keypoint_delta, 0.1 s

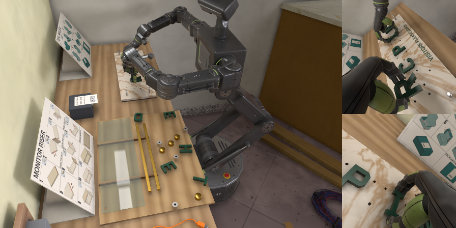R -247 947 1628, 0 100 -1, -98 0 -21, 52, tips 15 12 124, 24 79 125, 6 79 125, -10 43 56, -22 42 51. L -192 880 1340, 1 100 -1, 23 -1 -97, 35, tips 15 -21 124, 24 -71 125, 7 -72 125, -10 -43 56, -22 -42 51. Base. Camera 984, 1 65 76, 100 -1 0

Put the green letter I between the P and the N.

R499509501488500496517501502t502530494i498484498m500486497r500500500l500500500 L499500500498501515504501486t502472492i498515496m499515495r500500500l500500500 B500500500
